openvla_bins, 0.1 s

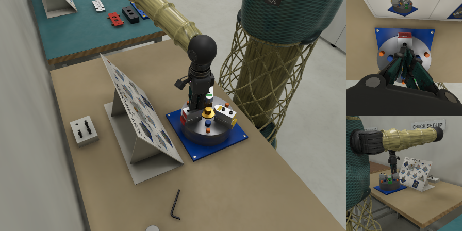R 83 -40 911, -1 65 76, -18 -74 64, 4. Base. Camera 832, 1 -65 -76

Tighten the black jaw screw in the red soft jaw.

128 128 128 128 141 143 0 128 128 128
